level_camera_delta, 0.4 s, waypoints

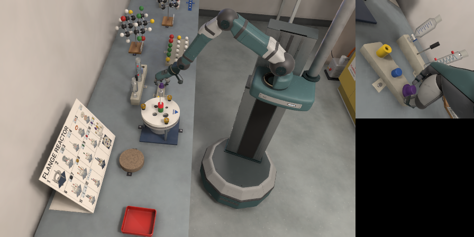R -38 1130 1287, -4 96 27, -100 -4 1, 22, tips 15 21 125, 15 72 126, 6 44 74. Base. Camera 1173, 4 74 67, 100 -5 0

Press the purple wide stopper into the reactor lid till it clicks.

R500503500500500500491t501507500i500494500m500500500 B500500500
